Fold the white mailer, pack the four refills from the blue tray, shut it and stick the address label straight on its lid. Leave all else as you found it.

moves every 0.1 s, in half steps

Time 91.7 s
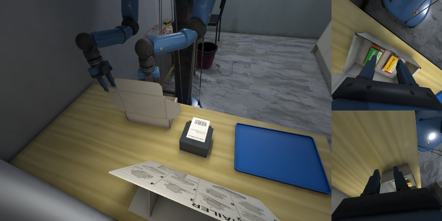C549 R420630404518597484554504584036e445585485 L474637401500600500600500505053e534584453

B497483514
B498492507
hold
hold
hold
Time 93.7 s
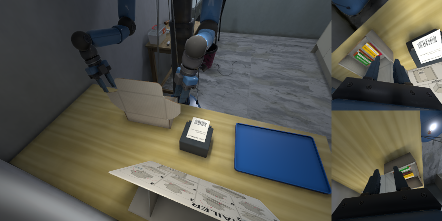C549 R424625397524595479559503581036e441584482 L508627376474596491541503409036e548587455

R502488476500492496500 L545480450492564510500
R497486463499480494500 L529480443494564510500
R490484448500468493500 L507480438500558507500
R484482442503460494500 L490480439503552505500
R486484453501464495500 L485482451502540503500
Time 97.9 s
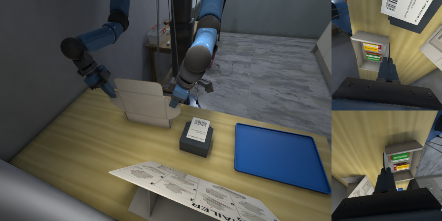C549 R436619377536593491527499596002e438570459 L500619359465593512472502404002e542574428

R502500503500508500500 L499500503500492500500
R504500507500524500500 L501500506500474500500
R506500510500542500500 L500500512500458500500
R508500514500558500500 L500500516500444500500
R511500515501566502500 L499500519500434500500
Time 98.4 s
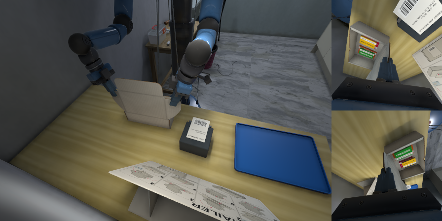C549 R437619380530593479560499580002e440576466 L500619361463593498508502400002e544579436

R513500513501568502500 L498500520500430500500
R513500511501570502500 L494500517499430498500
R515500510501570502500 L490500515499432498500
R516500507500568500500 L489500513500432500500
R516500504500568500500 L489500513500432500500
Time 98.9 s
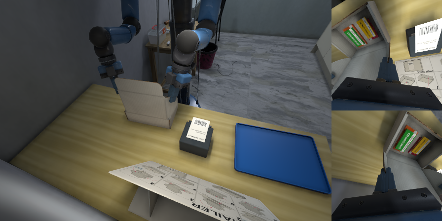C549 R441619382510593465597500526002e448583479 L498619366473593476568501427002e545585450

R518500503502568499500 L487500513499432498500
R519500501502568499500 L485500511501432497500
R518502503496566500500 L485500511497434502500
R518504508488560503500 L489504516487440505500
R518510515477546504500 L495508524477454509500
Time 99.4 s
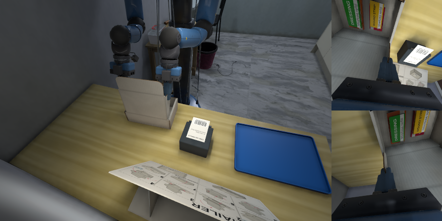C549 R446620383485590459594500466002e454586484 L495620369491590458598500480002e542587457

R514514524467524508500 L503514528469476511500
R511518531464508510500 L507518531463492512500
R508522530462502511500 L507520528462498511500
R505524525462500511500 L509522523462500511500
R503526521462500511500 L507524519460500512500
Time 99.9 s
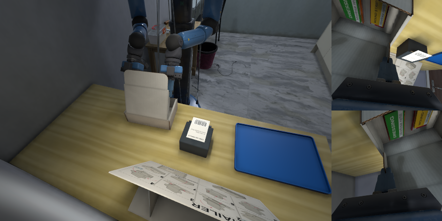C549 R448624390476571434592495460002e455591508 L496624376486571431599506485002e555591478

R504528519460500512500 L507526517460498512500
R503530517460502512500 L508528514459498510500
R502530515464502510500 L506528515462498511500
R501528513468500509500 L504526511468498509500
R500528512471500510500 L504524507470498508500
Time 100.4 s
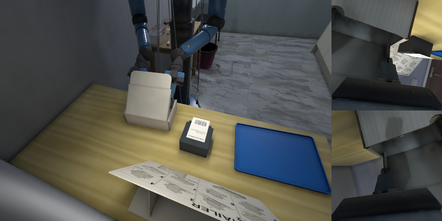C549 R449631395470538413593490464002e453590522 L498632381480538410598510482002e565590488

R499528510473502509500 L505524504472498507500
R500528507474502506500 L505524504474498506500
R499524505475502505500 L502520503476498507500
R499520505481502504500 L502516503481498507500
R499514503488500503500 L501510502487500505500
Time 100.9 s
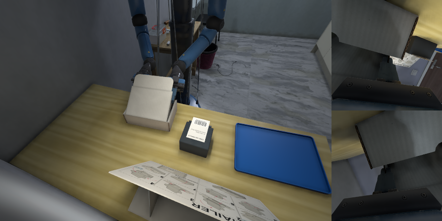C549 R450637397468516407593488466002e453591520 L498638383478516404597512480002e564590486

R500508500494500501500
L499498498498498501500
hold
L500500500500500500500
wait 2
R500500500500500500500
hold
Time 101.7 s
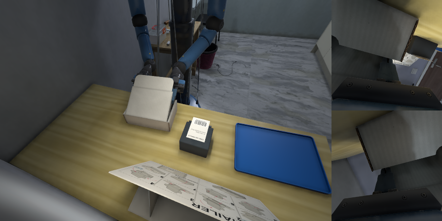C549 R450638396468514406593488466002e453591519 L498638383478514404597512480002e563590486

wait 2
R500500500500500500540 L500498500500500500528
R500500500500500500540
R500500500500500500540
R500500500500500500540 L500500500
R500500500500500500540
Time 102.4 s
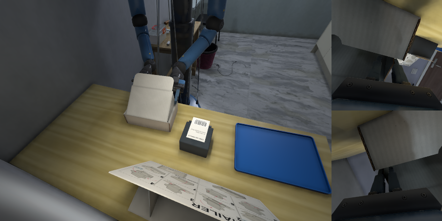C549 R450638397468514406593488466021e453591519 L498638383478514404597512480030e563590486

R500500500500500500540
R500498500500500500526
hold
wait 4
R497500499 L498500501
hold
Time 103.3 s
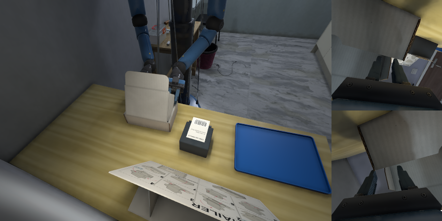C549 R450638397468514406594488467055e453591520 L498638383478514404597512480030e563590485

L497500499
hold
hold
R503498505512500497500 L508502498513504490470
R504498511524498493500 L514506496526508480500
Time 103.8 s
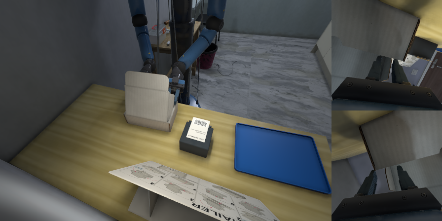C549 R450638397468515406593489466055e453591521 L498638382478516404597511479030e564590486

R507496512524496493500 L515504498527510479500
R506494510523496496500 L512502500526512480500
R500492512524498497500 L506502499519510484500
R488486514527496498500 L501506495509506492500
R477480516528494497500 L498508492
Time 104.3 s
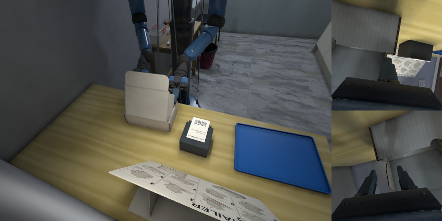C549 R450636400471538412594492466055e452590527 L501639382474540412596501472000e566590490

R473476518530492499500 L498506492
R474474520528486509500 L498508497
R474468520526476520500 L500512500
R471466522524468525500 L501512502
R469460518527462530500 L501514502
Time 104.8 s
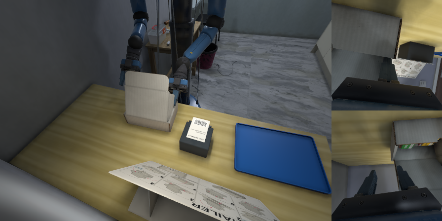C549 R442627406480559422598511484055e455589532 L500642380473540412596500471000e564590489

R469454511532458535500 L503518501
R474454495531456537500 L503522501
R482456478530454536500 L503524501
R492456458530452536500
R499458443528450537500 L503524501
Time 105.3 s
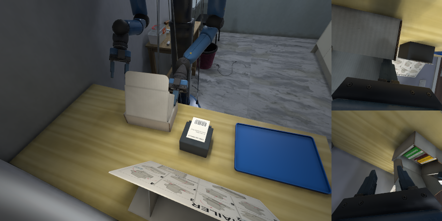C549 R436616405488573433588539527055e455591518 L500642380473538411596500471000e564590488

R503458438527450535500
R503456438527452535500
R503458438526452536500
R510458438526452536500
R538464438524460530500
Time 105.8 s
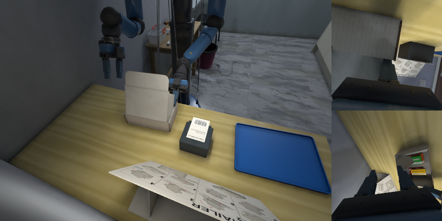C549 R438602387489585449542550575055e452587488 L500642380473538411596500471000e564590488

R569474441519470521500
R596488450512482512500 L504524500
R614498461
R618504468
R613508471502500499500
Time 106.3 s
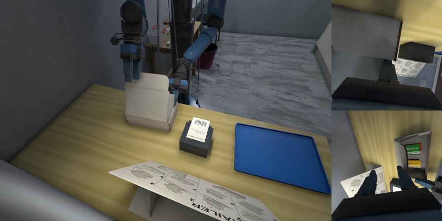C549 R464599376486589456525546585055e461581472 L500642380473538411596500471000e564590488

R590516496503500498500
R563524524503500498500
R535528533507500496500
R519530528510498494500
R509534520513500495500
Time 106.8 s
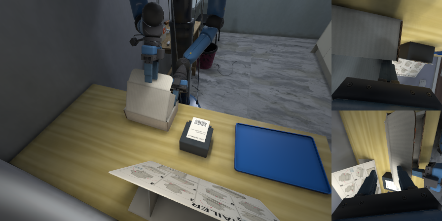C549 R480603380488591460526542587054e466581474 L500642381473538411596500471000e564590488

R507540517513500495500
R504540507511500496500
R501544502511500496500
R499542494511500496500
R495542487511500496500
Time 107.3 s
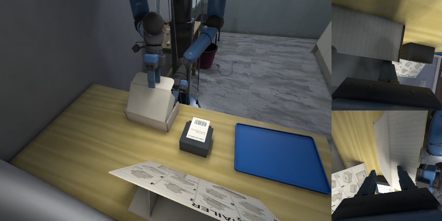C549 R481612384491595470527531591055e466581474 L500643381473538412596500471000e564590488

R492540482510500497500
R491536480508500498500
R493520483
R496508493
hold
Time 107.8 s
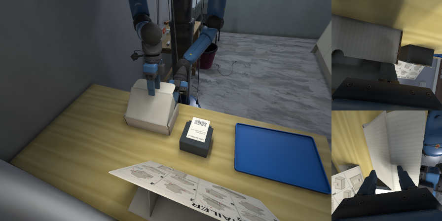C549 R481619381494597478527523593055e465579470 L500644380474540412596501471000e564590488

R496504498
hold
hold
R493484483492502502500 L501502502
R492462470484504505500 L502496503
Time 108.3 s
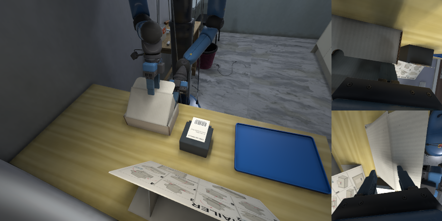C549 R480616379492596474528527592055e465579470 L500644381474540412596500471000e564590488

R492446463479504508500 L505482504
R492440463477504509500 L505472501
R493442465481506507500 L514478496500504500500
R494452471484504505500 L522490494500508500500
R497472483490502503500 L515498494500506500500
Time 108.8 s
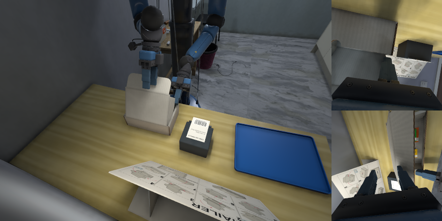C549 R478602370486590459529544585055e467577467 L504640380471541413595500468000e566590492

hold
hold
L498500501
hold
hold
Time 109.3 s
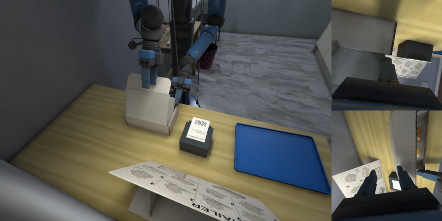C549 R478602370485590458530544585055e467577467 L504640380470541414595500468000e565590492

R501500502
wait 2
L500500500500500500522
hold
L501502497
R501500502 L499504494
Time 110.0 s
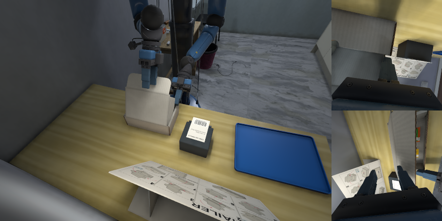C549 R478602370485590458530544585055e467577467 L504640379470541414595500468003e565590492

L495508484
L492514475
R502504508502500499500 L491518473
R505508513503498498500 L490514476
R506506510 L494508485
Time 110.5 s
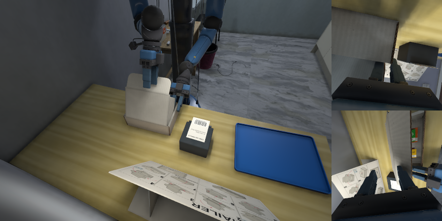C549 R479603372486590460529543586055e467577468 L502644373470540413595500468022e561590486

R503500505
hold
hold
R502500503504500500500 L501500502500500500485
R506500506506500499500
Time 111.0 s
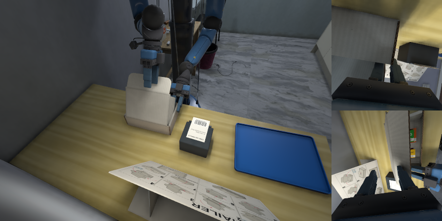C549 R480603373486591461529542586055e467577468 L502644373470541414595500468022e561591485

R507502508
R504506511502500499500
R506512518502500499500
R507520524504500500500
R507526524506500499500
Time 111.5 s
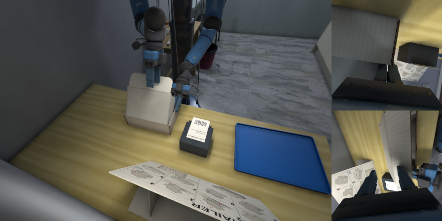C549 R482606377487592464530538588054e467578470 L502644373470541414595500468009e561591485

R506532518508500498500
R504538511511500496500
R501542506511500496500
R500542500511500496500
R498540497511500496500
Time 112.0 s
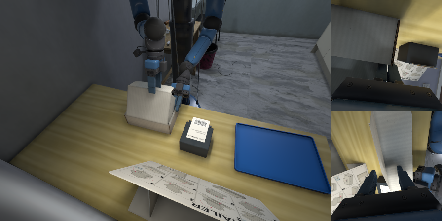C549 R482614379490595472531530590054e467578470 L502644373470540413595500468009e561590486

R496536493511500496500
R496532489510500497500
R495520491 L499498498
hold
hold
hold
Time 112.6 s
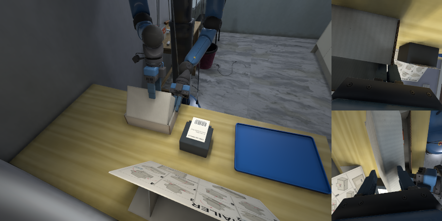C549 R482619377493597478531523592055e466576466 L502644373470541414595500468009e561591485

R499508498501500502475
R502510499503500501500
R501512497503500498500
R498514497503500498500
hold
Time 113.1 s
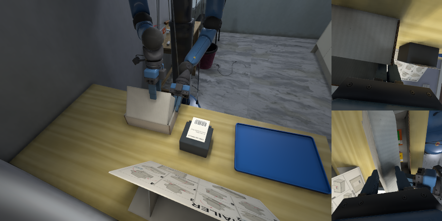C549 R482622377494598481531520593037e466576465 L502644373471541414595501468009e560591485

R499502498
hold
hold
hold
L500498500499500498509
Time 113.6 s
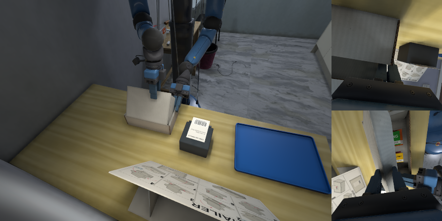C549 R482622377494598481531520593031e466576465 L502644373471541414595500468009e561591485

R499502503 L501498502
R499504503
R502504503 L502494508
L512482532
R501502502 L523472551
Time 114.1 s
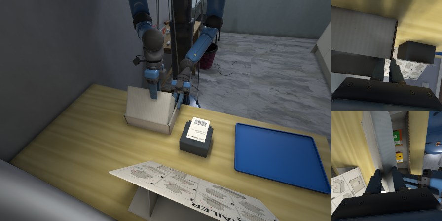C549 R482622377493598481531520593031e467576465 L503642376471541413595500468018e563590489

R500502504498500501500 L535474535
L546484510499500498500
R502504503495500503500 L546492496498506485500
R501508506490500503500 L543498491498512469500
R502510508490500503500 L542502489497514463500
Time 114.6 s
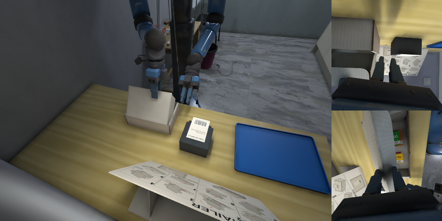C549 R482623379492597476531525592031e467578469 L514638380472543414592488464018e566588498

R502510508489500504500 L540502488497518463500
R503512510486500504500 L533502490497520463500
R504514511484500505500 L529502490496522465500
R504516511482500506500 L529502490496524465500
R504516511482500506500 L526502489493526465500
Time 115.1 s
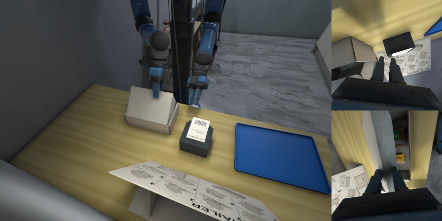C549 R483627382487591462530540587031e466583478 L524639377471551419572455447018e562588499

R504518511483500507500 L523502489491528466500
R504518511482500508500 L523500489491530466500
R503522512479500508500 L522500487487534466500
R503524512478500506500 L521500488484538465500
R504524511476500507500 L520500486479538464500
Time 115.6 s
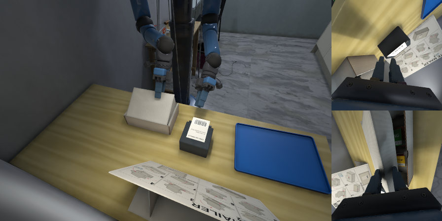C549 R484632385481581445527558577031e464587490 L531639374463552423534430437018e558589497

R504526511476500510500 L519498484473540462500
R504526511476498510500 L518498483469540463500
R503524510477498509500 L515496482466536466500
R501522506481500507500 L512498486469530472500
R502516503486500504500 L508498490475522477500
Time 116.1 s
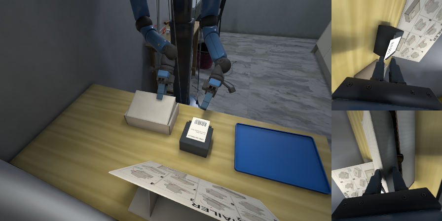C549 R485638387476566429521575563031e462589499 L535638369453543423491411456018e556590491

R502512503492500502500 L505498492485514486500
L501500497493506492500
hold
hold
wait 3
R497500499
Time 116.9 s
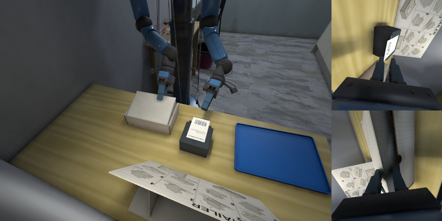C549 R485639388475564428521577561031e462589500 L535638369451542423485409461018e555590490

R497500499498500501500
hold
hold
R498502504521500492519 L500500500500500500522
R496504509543500486500
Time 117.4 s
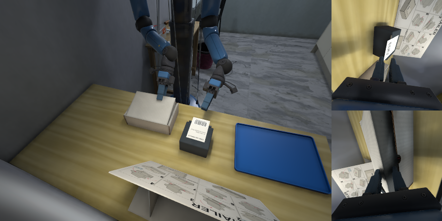C549 R485639388476569431522573565031e462589499 L535638369451542423485409461018e556590490

R501502509550500482500
R503502510548500483500
R505506509544498484500
R505512509539500487500
R502518508530500492500
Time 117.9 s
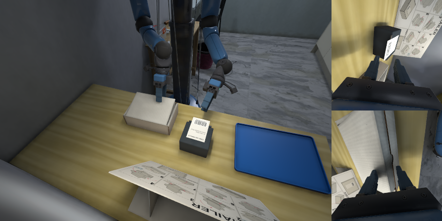C549 R486641391489594467530535589050e465586485 L535638369451542423485409461040e555590490

R501522506521500492500
R500524504513500495500
R498522501506500499500
R498520501
R500518500
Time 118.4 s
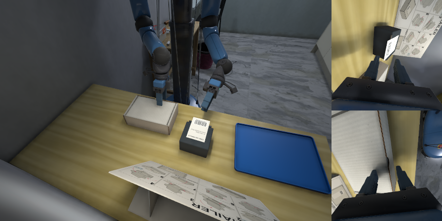C549 R486647391492597477530524592050e465584481 L535638369451542423485409461040e555590490

R500512500
hold
hold
hold
hold
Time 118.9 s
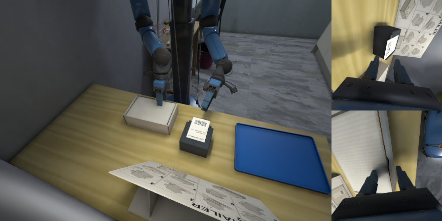C549 R486647391492597476530526592050e465584481 L535638369451541423485409461040e555590490

hold
L501502497
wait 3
R501476502508500498500 L493512481
R492446498511502496500 L489522465
R449442477510510489500 L489516465
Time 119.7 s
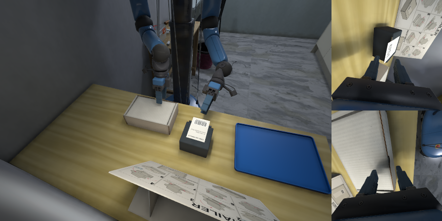C549 R485641391493598480531521593050e465583479 L534641365451541423485409461040e556591485

R403460462510518482500 L488508472
R382470458511522480500 L489504477
R382474458509524481500 L489500477
R388486459508522482500 L491500480
R404500463507518484500 L495500484
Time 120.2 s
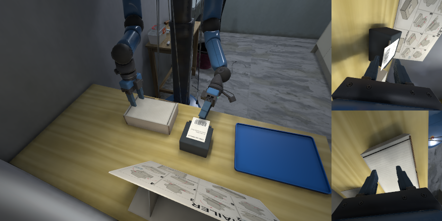C549 R459634381506599489550507586050e453577466 L532642358451541423485409461040e557591478

R446504479505512492500 L498502492
R483500494502504499500
hold
hold
hold
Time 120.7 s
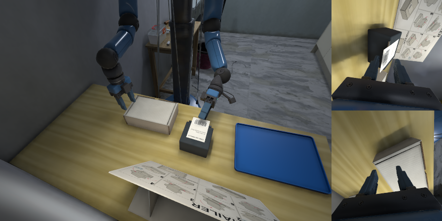C549 R448634377511599491556501583050e449574462 L531642357451542423485409461040e557591477

hold
hold
L501498502
L501498502
hold
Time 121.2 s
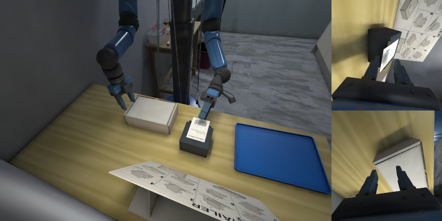C549 R448634377511599491556501583050e449575462 L531642357451542423484409461040e557591477

hold
R500500500500500500460 L498498501500500500460
R500500500500500500460
R500500500500500500460 L500500500
hold
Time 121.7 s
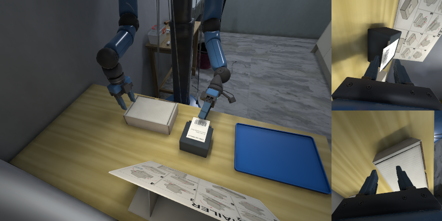C549 R448634377511599491556501583050e449575462 L531642357451542423484409461040e557591477

hold
R500498500500500500464
hold
R500500500
hold
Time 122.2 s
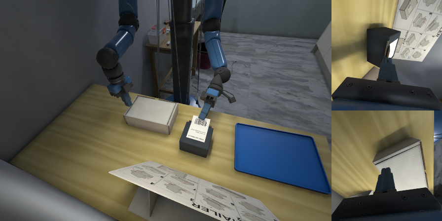C549 R448634377511599491556501583000e449574462 L531642357451541423485409461000e557591477

hold
L502494503
L503474510
L507454519
L511438526
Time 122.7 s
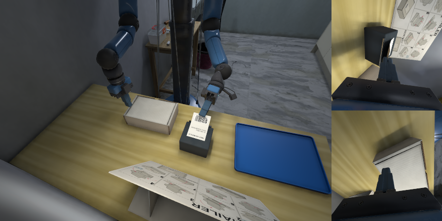C549 R448634377511599491556501583000e449574462 L531638358451542423485409461000e557591481

L496436533
L469442542
L439460545500498500500
L412484544
L400498543498498501500
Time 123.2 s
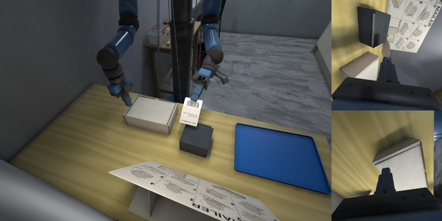C549 R448634377511599491556501583000e449574462 L520624370453542423485410460000e559590494

L402502542
L408502540501498502500
L413502537
L415502536500498500500
L413502537500496500500
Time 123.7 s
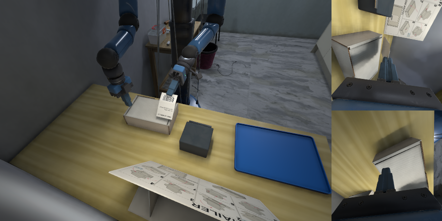C549 R449634377511599491556501583000e449574462 L494625380454542422486409460000e565590492

L407502539
L410504537
L420512533500498500500
L444520524
L476524510
